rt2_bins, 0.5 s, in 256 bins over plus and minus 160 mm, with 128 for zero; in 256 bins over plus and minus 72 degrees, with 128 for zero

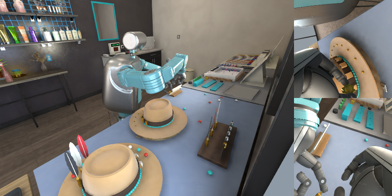R 431 -153 977, -42 15 -90, 75 62 -25, 7, tips 18 31 107, 18 63 108, 6 43 74. L 390 -137 925, 38 -68 -63, 92 35 18, 10, tips 17 -29 124, 16 -63 126, 6 -45 63. Base. Camera 294 -1050 1320, -7 90 -44, 100 5 -6

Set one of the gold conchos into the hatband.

0 128 128 128 128 128 128 236 128 128 128 128 128 128 128 128 128 128 128 128 128 128 128 255 128 128 128 128 128 128 128 128 128 97 95 127
